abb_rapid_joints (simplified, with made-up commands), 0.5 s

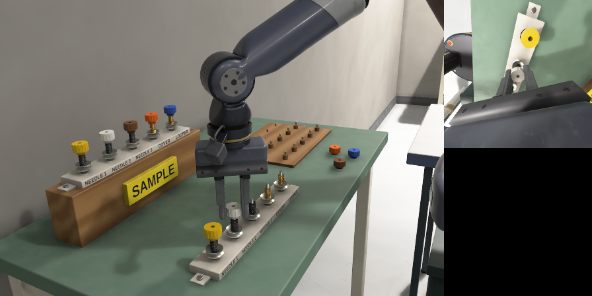R joints -45 52 68 0 60 -78, 446 387 65, 0 -1 -100, 84 55 0, 25. Torso joints 529. Base. Camera 123 930 410, 50 -80 -35, -86 -51 -5
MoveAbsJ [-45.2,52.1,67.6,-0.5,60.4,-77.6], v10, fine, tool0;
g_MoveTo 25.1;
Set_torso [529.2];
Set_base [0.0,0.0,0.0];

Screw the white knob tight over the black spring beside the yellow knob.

MoveAbsJ [-45.0,52.3,67.5,0.1,60.2,-13.6], v10, fine, tool0;
g_MoveTo 19.2;
Set_base [-0.1,0.0,0.0];
